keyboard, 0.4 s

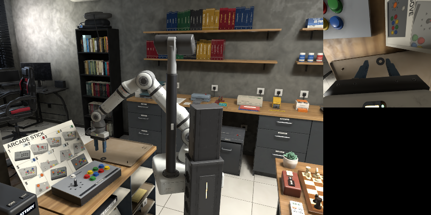R -384 647 1353, -1 100 -1, -90 0 44, 50. Base. Camera 1533, 0 27 96, 100 0 0

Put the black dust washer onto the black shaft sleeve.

> d4 f20 w26 i1 e1
